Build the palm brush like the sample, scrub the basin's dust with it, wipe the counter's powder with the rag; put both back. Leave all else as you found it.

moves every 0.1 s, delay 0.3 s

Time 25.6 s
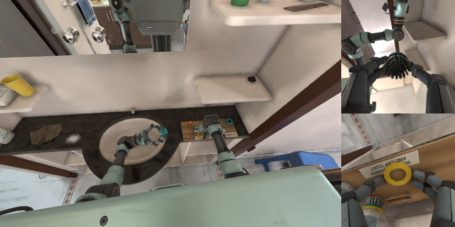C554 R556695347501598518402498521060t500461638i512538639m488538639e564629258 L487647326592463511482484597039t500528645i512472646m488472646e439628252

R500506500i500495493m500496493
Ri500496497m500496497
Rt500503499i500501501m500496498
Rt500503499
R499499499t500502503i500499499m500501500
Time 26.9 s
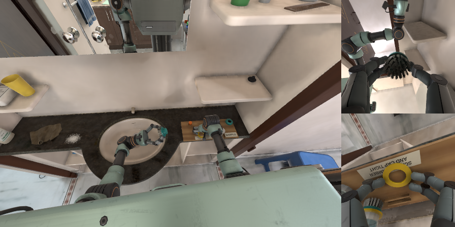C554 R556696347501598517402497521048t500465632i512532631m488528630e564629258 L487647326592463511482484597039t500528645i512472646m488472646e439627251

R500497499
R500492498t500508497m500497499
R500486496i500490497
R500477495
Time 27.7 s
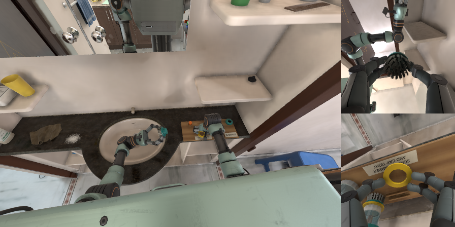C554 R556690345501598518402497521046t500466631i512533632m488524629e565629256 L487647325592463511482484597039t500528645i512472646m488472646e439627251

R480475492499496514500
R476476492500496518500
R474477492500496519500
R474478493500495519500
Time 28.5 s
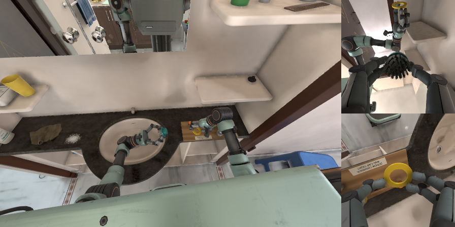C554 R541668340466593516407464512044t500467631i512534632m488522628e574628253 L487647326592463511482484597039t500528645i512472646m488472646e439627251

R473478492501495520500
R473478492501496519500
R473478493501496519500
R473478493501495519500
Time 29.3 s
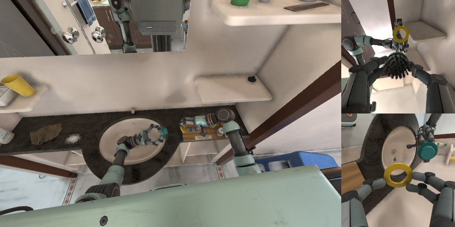C554 R517650335421560511439420499044t500467631i512534632m488522628e578627252 L487647326592463511482484597039t500528645i512472646m488472646e439627251

R486489496500498510500
R493494497500499505500
hold
hold
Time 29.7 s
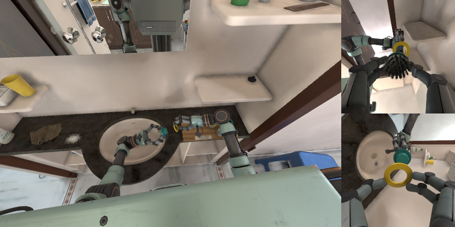C554 R507641333408538507461408495044t500467631i512534632m488522629e573628251 L487647326592463511482484597039t500528645i512472646m488472646e439627251

hold
hold
hold
hold
R495502496500499501500
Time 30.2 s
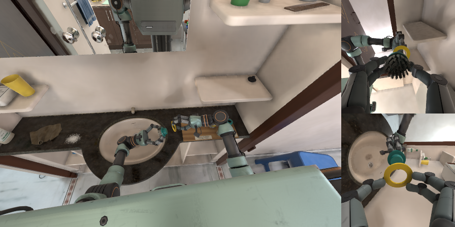C554 R505640332406534506466406495044t500467631i512534632m488522629e572628251 L487647326592463511482484597039t500528645i512472646m488472646e439627251

R490504493499497501500
R485507491498496502500
R484507491498496502500
R486506492
R490504495
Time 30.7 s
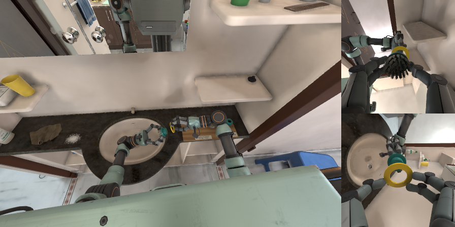C554 R501642330405533502467406495044t500467631i512534632m488522629e567629250 L487647326592463511482484597039t500528645i512472646m488472646e439628251

R492503497500499500500
R493502497
R493502498
R493502498
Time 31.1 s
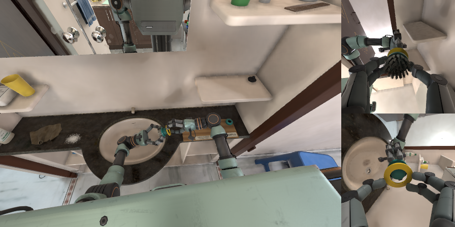C554 R497644328405531500469405495044t500467631i512534632m488522629e563630249 L487647326592463511482484597039t500528645i512472646m488472646e439627251

R493502498
R494502498
hold
hold
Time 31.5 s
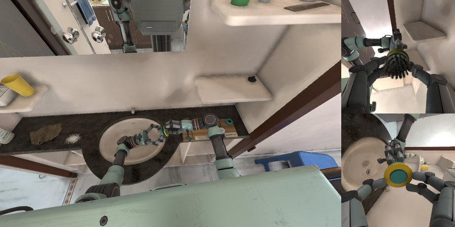C554 R494645328405531499469405495044t500467631i512534632m488522629e559630249 L487647326592463511482484597039t500528645i512472646m488472646e439627251

hold
Rt500506500i500490498m500502502
Rt500498507i500501507m500513511
Rt500480515i500522515m500531518
Rt500464513i500536513m500543514
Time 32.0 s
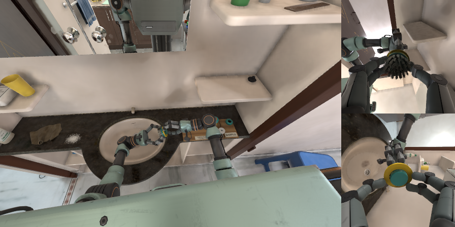C554 R492646328405531499469405495044t500467631i512534632m488522629e558630249 L487647326592463511482484597039t500528645i512472646m488472646e439627251

Rt500469507i500535506m500537506
Rt500479500
Rt500489498m500508499
Rt500494499
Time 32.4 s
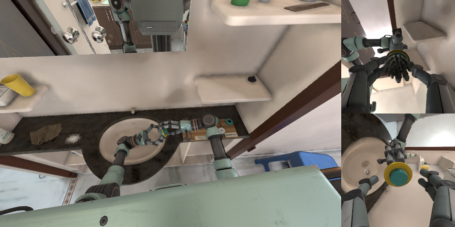C554 R492646328405531499469405495103t500440647i512561647m488560648e558630249 L487647326592463511482484597039t500528645i512472646m488472646e439627251

hold
R503498499t500511500i500491500m500492500
R508495500t500512500i500488500m500488500
R516493502t500510499i500489499m500489499
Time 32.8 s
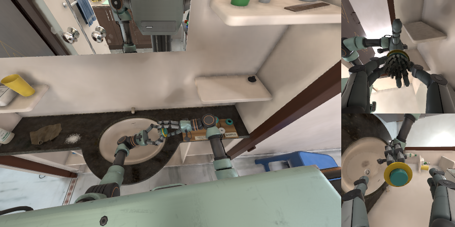C554 R492646328405531499469405495126t500425646i512574647m488574647e558630249 L487647326592463511482484597039t500528645i512472646m488472646e439627251

R524492503500500499500t500507499i500489499m500490499
R532495505500501495500t500506500i500488500m500489500
R539502506500501489500t500506500i500487500m500488500
R543509507500501485500t500506500i500487500m500488500
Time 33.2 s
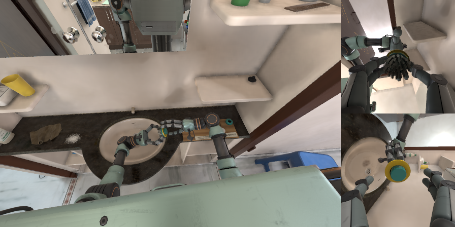C554 R497644328405531499469405495107t500437646i512561647m488561647e562630250 L487647326592463511482484597039t500528645i512472646m488472646e439627251

R544513508500501483500t500507500i500488500m500488500
R544514508500501482500t500508500i500489500m500488500
R544514508500501481500t500509500i500495500m500495500
R545515508500502480500t500509500i500496500m500496500
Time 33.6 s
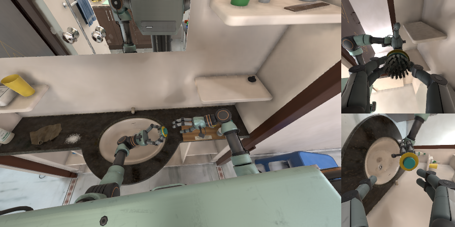C554 R514646331412547500453412496084t500445646i512546646m488547647e576627252 L487647326592463511482484597039t500528645i512472646m488472646e439627251

R545515508500502481500t500509500
R543514508500501481500t500498500
R543514509500501481500t500504500i500494500m500494500
R544515508500502481500t500501500i500499500m500499500
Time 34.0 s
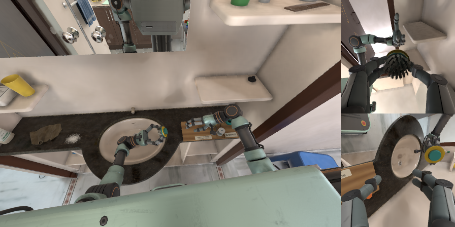C554 R533653335428569502431428498066t500456646i512538646m488539647e589623256 L487647326592463511482484597039t500528645i512472646m488472646e439627251

R544515508500502481500t500509499i500496499m500496499
R544515508500501481500t500503500i500502500m500502500
R544515508501501480500t500502500m500502500
R543515508501502480500
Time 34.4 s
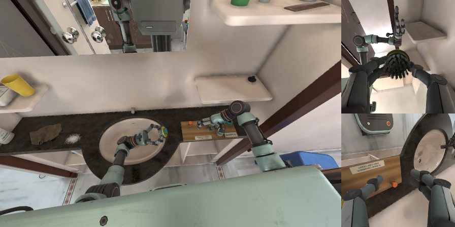C554 R552660338449586502414449500059t500459646i512535646m488535647e596619259 L487647326592463511482484597039t500528645i512472646m488472646e439627251

R543515508501502481500
R542515508500502482500
R539514507500502483500
R532511506501501485500
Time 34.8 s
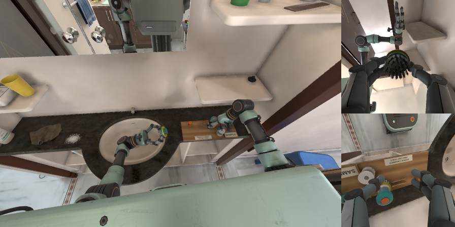C554 R572667342475597503403475502057t500462646i512536646m488537646e598617261 L487647326592463511482484597039t500528645i512472646m488472646e439627251

R521507503501501490500
R511503501501500494500
R504500500
R501499499500500499500
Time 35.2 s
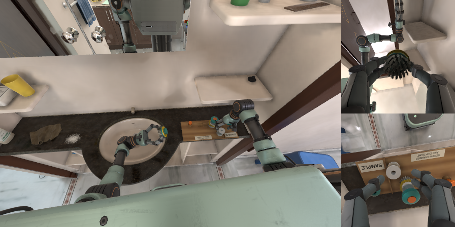C554 R588673345497600503400496504058t500462646i512536646m488537646e597617263 L487647325592463511482484597039t500528645i512472646m488472646e439627251

hold
R499499499
hold
hold
hold
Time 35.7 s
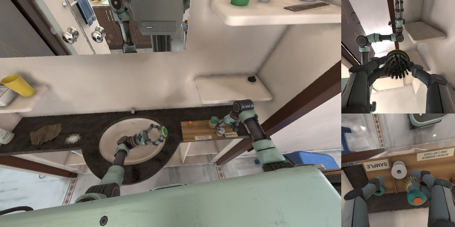C554 R590674345500600503400500504058t500462646i512536646m488537646e596617264 L487647325592463511482484597039t500528645i512472646m488472646e439627251

hold
hold
R499499499
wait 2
R499498499
hold
R499499499
R499504500
R499510500
R499517500
R499522501
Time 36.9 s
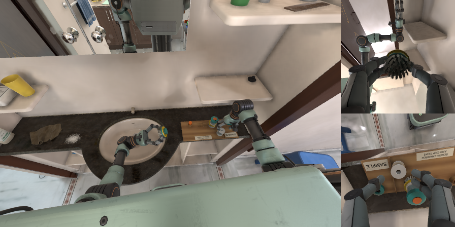C554 R590674345500600503400500504058t500462646i512536646m488537646e596617264 L487647326592463511482484597039t500528645i512472646m488472646e439627251

R499521501
R499518501
R500513500
R500508500
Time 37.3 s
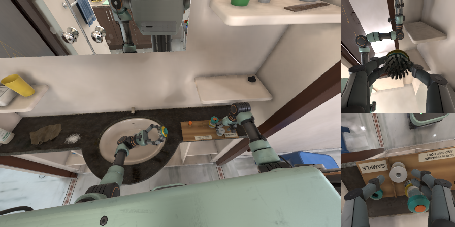C554 R590681346500600503400500504058t500462646i512536646m488537646e593619265 L487647326592463511482484597039t500528645i512472646m488472646e439627251

R499503499
hold
hold
hold
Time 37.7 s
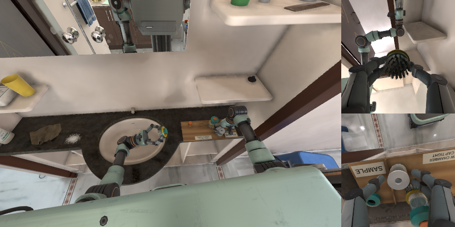C554 R590687346500600503400500504058t500462646i512536646m488537646e590620265 L487647325592463511482484597039t500528645i512472646m488472646e439627251

R500499499t500508500i500492500m500492500
Rt500512500i500488500m500488500
Rt500512500i500488500m500488500
Rt500512500i500488500m500488500
Rt500504498i500498499m500498499
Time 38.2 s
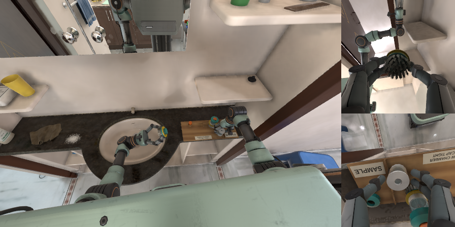C554 R590688347500600503400500504050t500466646i512533647m488533647e590620265 L487647325592463511482484597039t500528645i512472646m488472646e439628251

Rt500513495i500491497m500492497
Rt500523490i500484494m500485494
Rt500524491i500482494m500483494
Rt500524491i500480494m500481494
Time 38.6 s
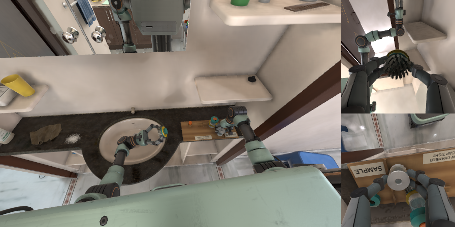C554 R590688347500600503400500504037t500473645i512527647m488527647e590620265 L487647326592463511482484597039t500528645i512472646m488472646e439627251

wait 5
R500495499
R500489499 Lt500478493i500520494m500521493
R499481498
R498473498
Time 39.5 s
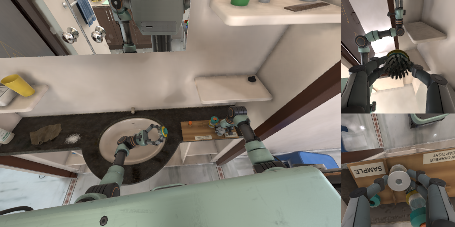C554 R590688347500600503400500504035t500474645i512526646m488526646e590620265 L487647325592463511482484597039t500528645i512472646m488472646e439627251

R495469497500498502500
R490471496499495504500
R483475495499492507500
R477479494499490510500
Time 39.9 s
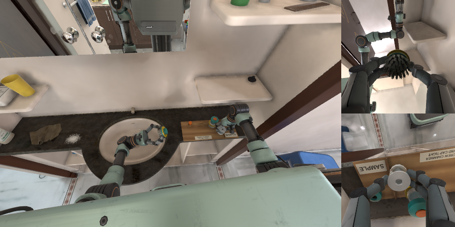C554 R589679346500600504400500504035t500474645i512526646m488526646e594618264 L487647325592463511482484597039t500528645i512472646m488473646e439627251

R472481493499488513500
R471482493500486514500
R469482493501486514500
R470483493501487514500
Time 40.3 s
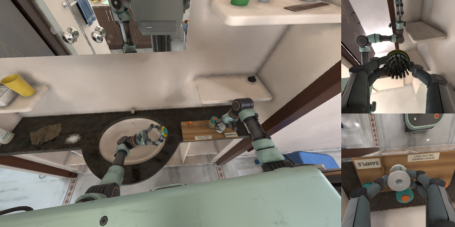C554 R583670345490599502401490494035t500474645i512526646m488526646e596617264 L487647325592463511482484597039t500528645i512472646m488473646e439627251

R469482493502486515500
R469482493503486515500
R469483493503487514500
R469483493504488514500
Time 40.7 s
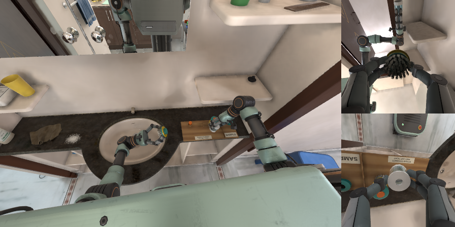C554 R570663342471596499408471475035t500474645i512526646m488526646e597616264 L487647326592463511482484597039t500528645i512472646m488473646e439627251

R470483493505488515500
R470483493505488515500
R470483493505489515500
R469483493506489515500
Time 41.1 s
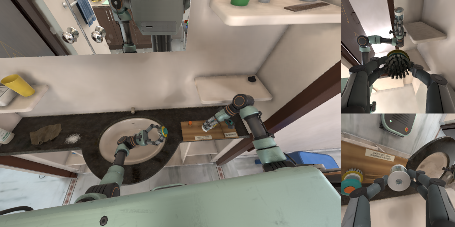C554 R557656340452588497422456456035t500474645i512526646m488526646e597617264 L487647325592463511482484597039t500528645i512472646m488473646e439627251

R469483492507489515500
R469483493508490515500
R469483493508490515500
R469483493508491515500
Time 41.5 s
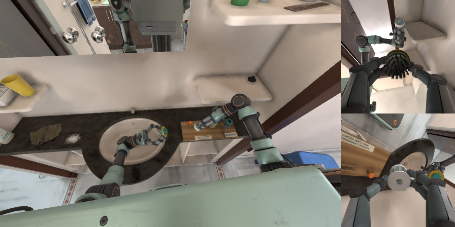C554 R543649338435576494442445440035t500474645i512526646m488526646e594618264 L487647325592463511482484597039t500528645i512472646m488473646e439627251

R469483493509491515500
R470484493509492515500
R470484493509493516500
R469483492509493516500
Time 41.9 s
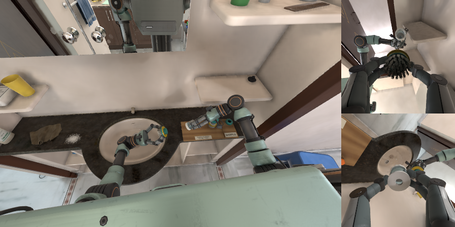C554 R528641335420559491467443425035t500474645i512526646m488526646e587622263 L487647325592463511482484597039t500528645i512472646m488473646e439627251

R472485493509494514500
R479489495507496510500
R488494496504498506500
R496497498
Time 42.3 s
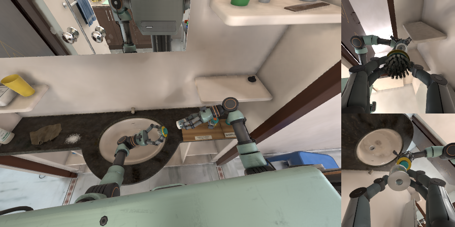C554 R517635333411543489485448416035t500474645i512526646m488526646e582624262 L487647325592463511482484597039t500528645i512472646m488473646e439627251

R499498499500500501500
R500499499
hold
hold
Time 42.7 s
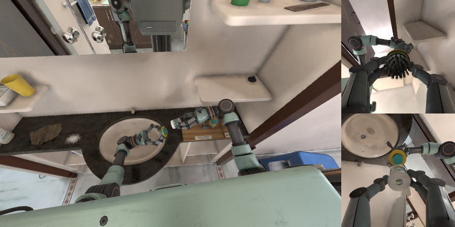C554 R511632332407535488493453412035t500474645i512526646m488526646e577626261 L487647326592463511482484597039t500528645i512472646m488473646e439627251

hold
Rt500523492i500479493
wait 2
R497504497
R494509494500499499500
R490514492500498499500
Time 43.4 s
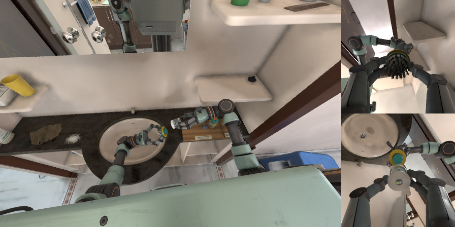C554 R511632332407535488493453412035t500474645i512526646m488526646e577626261 L487647326592463511482484597039t500528645i512472646m488473646e439627251

R489516491500498499500
R489514492
R490510494500499499500
R491506496
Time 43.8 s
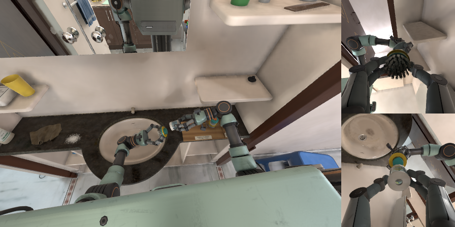C554 R508636330407535487495453412035t500474645i512526646m488526646e572627259 L487647326592463511482484597039t500528645i512472646m488473646e439627251

R492503497
R493502498
R493502498
hold
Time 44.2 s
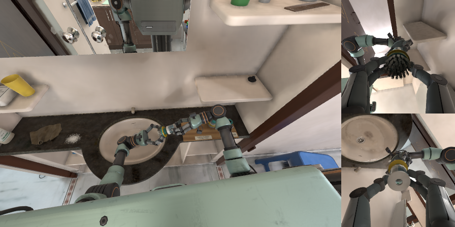C554 R504641328408536486495452412035t500474645i512526646m488526646e569628258 L487647326592463511482484597039t500528645i512472646m488473646e439627251

Lt500476492m500519494
hold
hold
R499499499490504499500 L502498499511496501500
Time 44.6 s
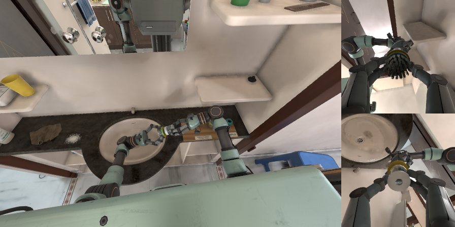C554 R502642328408536485495453412035t500474645i512526646m488526646e566629258 L486648325592463512481484597039t500528645i512472646m488473646e439628251

R499500498479509497500 L502498499522492503500
R499500498467514495500 L502498499534487505500
R499500498458517493500 L502497498544482507500
R498499498454519493500 L502497498549480508500
R498499497452520492500 L501498498550479508500
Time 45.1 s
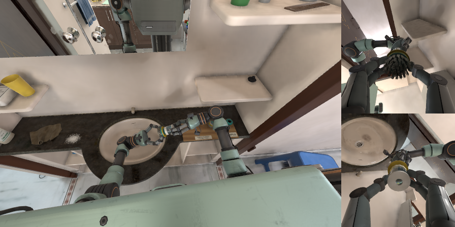C554 R502642328408536486489441420035t500474645i512526646m488526646e566629257 L486648325592463511476470592039t500528645i512472646m488473646e439627251

R498499497453520492500 L501498498549480508500
R498499498453520493500 L502498499549480508500
R499499498453520493500 L502499499549480508500
R499499498451520492500 L502499499550479508500
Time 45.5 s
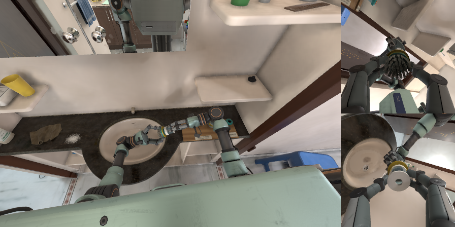C554 R502642327408536487468408476035t500474645i512526646m488526646e567629256 L486647325592464512462419545039t500528645i512472646m488473646e439628250

R498499498452520492500 L502499498550479508500
R498498498453520493500 L502499499550479508500
R498498498453520493500 L502499499549480508500
R498498498452520493500 L502499499550479508500
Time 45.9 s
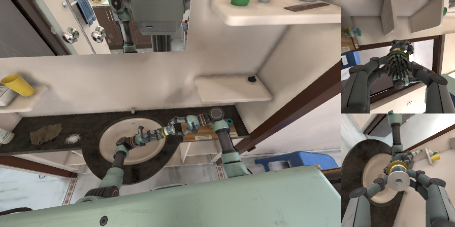C554 R502642327408537489463426556035t500474645i512526646m488526646e566629255 L486647325592464514471412462039t500528645i512472646m488473646e439628248

R498498499452520493500 L502499499550479508500
R498498499453520493500 L502500499549480508500
R498498499452520492500 L502500500550479508500
R498499499452520492500 L502499500550479508500
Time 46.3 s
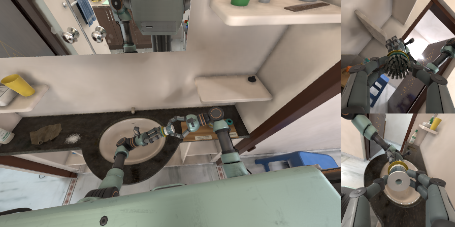C554 R502641327408539490479474594035t500474645i512526646m488526646e566629255 L486648325592463515494451413039t500528645i512472646m488473646e439628248

R498499500452521492500 L502499500550479508500
R498499500452521493500 L502499500550479508500
R498499500452520493500 L502499500550479508500
R498499499452520492500 L502498500550479508500
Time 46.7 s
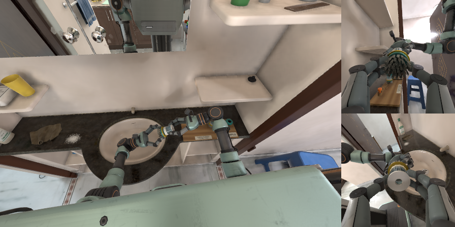C554 R501641327409540488506541591035t500474645i512526646m488526646e565629256 L486648325591461515523519405039t500528645i512472646m488473646e439628249

R498499499452520492500 L502498500550479508500
R498499500452521492500 L502498500550479508500
R498500500452520492500 L502498500550480508500
R499500500452520493500 L502498500551480508500
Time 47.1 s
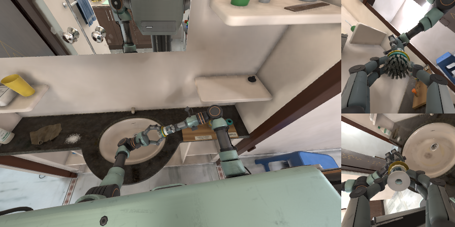C554 R501641327410541487533586540035t500474645i512526646m488526646e564629257 L486648325591460514541577451039t500528645i512472646m488473646e439628250

R499500499452520493500 L501498500550479508500
R499501499454520492500 L502498499548480508500
R499500499463516494500 L502498499539484507500
R499500499472512496500 L501497499529488505500
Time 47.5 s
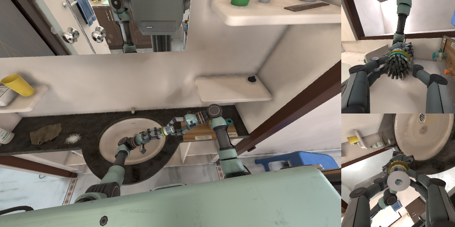C554 R501641328409539485542580458035t500474645i512526646m488526646e564629258 L486648325591460512534587535039t500528645i512472646m488473646e439627252

R501499500484507497500 L501498499517493502500
R503498500
R504497500
R505497500
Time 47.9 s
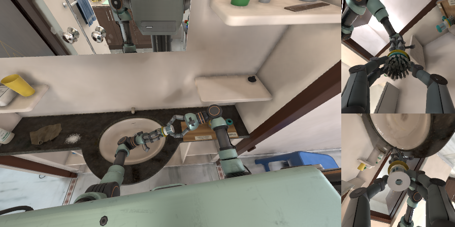C554 R501641328409538484534549420035t500474645i512526646m488526646e564629258 L486648325592461512517562576039t500528645i512472646m488473646e439627252

hold
hold
hold
Rt500512497i500490497m500491498
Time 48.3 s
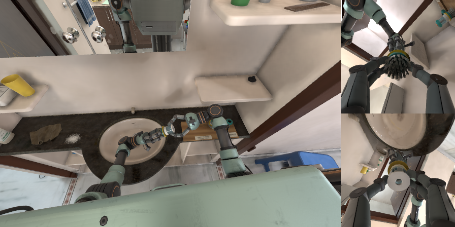C554 R502641328409539485533545417035t500473645i512526646m488526646e565629258 L487648326591461512515558580039t500528645i512472646m488473646e440627252

Rt500499500i500499500m500499500
Rt500499500i500501500m500501500
Rt500498500i500503500m500503500
Rt500497500i500504500m500504500
Rt500492500i500508500m500508500
Rt500492500i500508500m500509500
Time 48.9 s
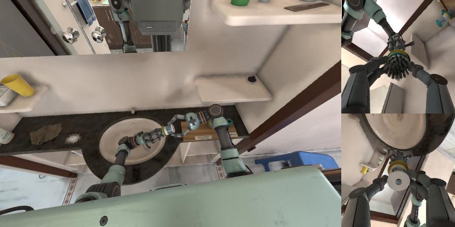C554 R502641328409539485533545417039t500471645i512527647m488528646e566629258 L487648326591461512515558580039t500528645i512472646m488473646e440627252

Rm500506500
hold
hold
hold
